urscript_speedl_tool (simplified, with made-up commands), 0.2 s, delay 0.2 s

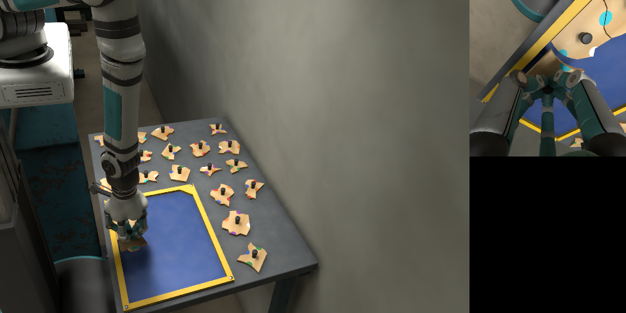R -211 832 704, 0 100 0, 97 0 22, 10, tips 0 -13 145, 13 -4 145, 8 11 145, -8 10 146, -12 -4 145. Base. Camera 1751, 5 62 79, 100 -9 0

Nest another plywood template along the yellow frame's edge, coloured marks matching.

speedl(in_tool([0.000, -0.002, 0.043, 0.01, 0.00, 0.04]), a=5)
rq_move(255)
set_thumb([0.000, 0.000, 0.000])
set_index([0.000, 0.000, 0.000])
set_middle([0.000, 0.000, 0.000])
set_ring([0.000, 0.000, 0.000])
set_little([0.000, 0.000, 0.000])
set_base([0.000, 0.000, 0.00])
